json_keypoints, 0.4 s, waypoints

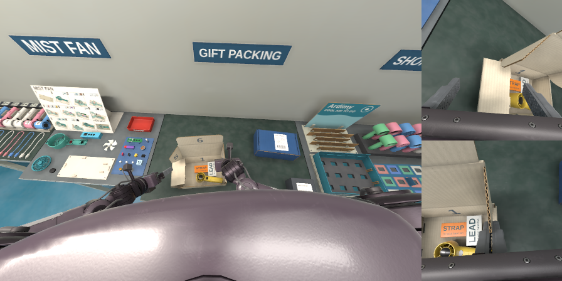R 379 -101 965, 54 0 -84, 0 -100 0, 2. L 345 212 974, 60 -37 -71, -1 -89 46, 103. Base. Head -6 60. Camera 119 -6 1640, 49 -5 -87, -10 -99 0
{"right": {"points": [313.9, -101.4, 1066.1, 378.8, -90.6, 965.1, 378.7, -112.3, 965.1]}, "left": {"points": [273.5, 257.0, 1059.3, 344.5, 157.3, 1002.5, 346.3, 267.1, 946.1]}, "base": [0.0, 0.0, 0.000], "head": [-0.100, 1.051]}

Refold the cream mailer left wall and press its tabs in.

{"right": {"points": [313.6, -101.3, 1066.3, 378.8, -90.8, 965.6, 378.7, -110.8, 965.4]}, "left": {"points": [291.9, 309.5, 1020.4, 349.6, 192.4, 986.2, 352.5, 283.4, 902.7]}, "base": [-0.2, 0.0, 0.000], "head": [-0.099, 1.050]}
